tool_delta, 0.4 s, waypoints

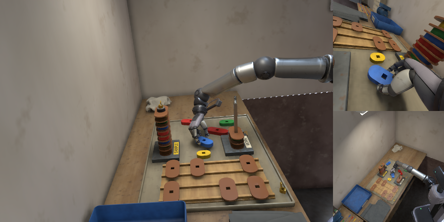R 89 587 1067, 26 91 -31, -76 0 -65, 23, tips 13 14 104, 13 64 105, 5 37 58, -8 34 52. Base. Camera 622, -4 38 92, 99 11 0

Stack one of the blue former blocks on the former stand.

R555490411489500524485t501513498i501488498m500500497r500500497 B500500500
